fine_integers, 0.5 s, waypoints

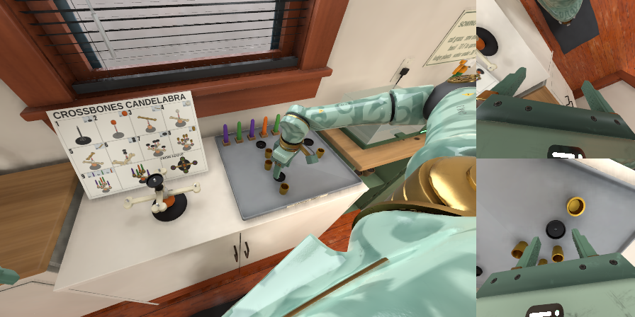R 378 -410 57, 1 1 -100, -19 98 0, 62. L 352 240 263, 0 0 -100, -45 89 0, 110. Base. Head -37 48. Camera 154 -47 550, 54 -40 -74, -60 -80 0
37815,-41024,5667,-2996,31133,89,6188,35170,23989,26271,7264,-30558,16,11000,0,0,0,-6388,8334

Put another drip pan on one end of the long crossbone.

37984,-40905,2052,-3028,31189,27,6188,35201,24005,26252,7264,-30554,15,11000,-3,5,1,-6375,8338
